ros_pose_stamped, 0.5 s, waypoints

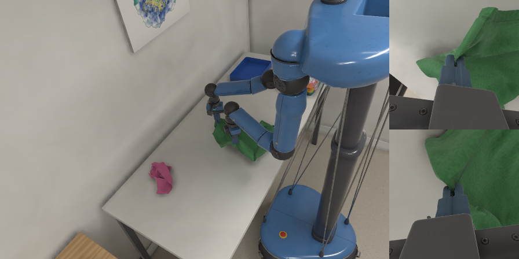R 575 -33 919, -5 -2 -100, -90 -44 5, 4. L 394 98 942, 0 0 -100, 70 -71 0, 2. Base. Camera -182 1037 2086, 49 -55 -68, -83 -54 -16
right_pose: {position: {x: 0.5753, y: -0.0326, z: 0.9189}, orientation: {x: 0.848, y: -0.530, z: -0.014, w: 0.022}}
right_gripper: {position: 0.0038}
left_pose: {position: {x: 0.3944, y: 0.0979, z: 0.9425}, orientation: {x: -0.924, y: -0.381, z: 0.000, w: 0.001}}
left_gripper: {position: 0.0024}
base: {forward: 0.0000, left: 0.0000, turn_left: 0.000}

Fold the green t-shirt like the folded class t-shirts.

right_pose: {position: {x: 0.5755, y: -0.0326, z: 0.9256}, orientation: {x: 0.847, y: -0.530, z: -0.015, w: 0.021}}
right_gripper: {position: 0.0057}
left_pose: {position: {x: 0.3946, y: 0.0979, z: 0.9492}, orientation: {x: -0.924, y: -0.381, z: 0.001, w: 0.002}}
left_gripper: {position: 0.0002}
